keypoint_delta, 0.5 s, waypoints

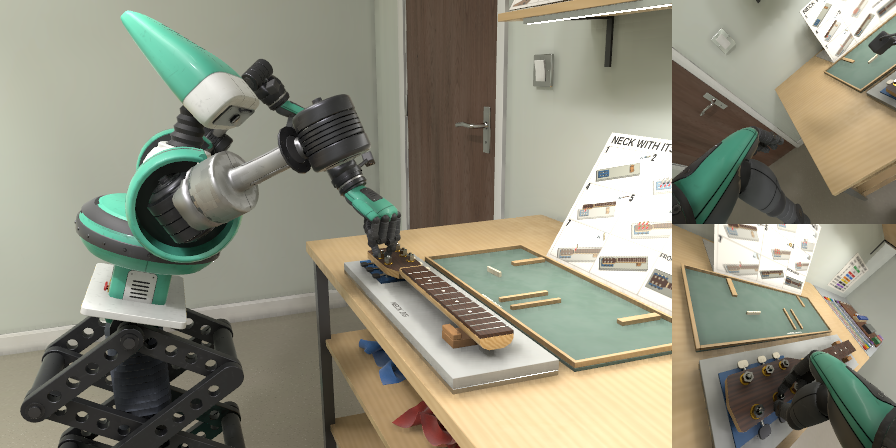R 77 367 1204, 0 100 2, 80 1 -60, 2, tips 13 34 124, 16 58 125, 7 45 63, -10 43 56, -22 42 50. L -83 208 1537, 0 100 0, -97 0 -26, 96, tips 15 12 123, 21 -106 124, 4 -106 125, -13 -107 122, -28 -104 102. Base. Camera 432, -1 25 97, 100 5 0

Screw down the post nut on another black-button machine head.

R500500500511500500487500493t500500500i500501500m500500500r500500500l500500500 L500500500501500500501500500 B500500500
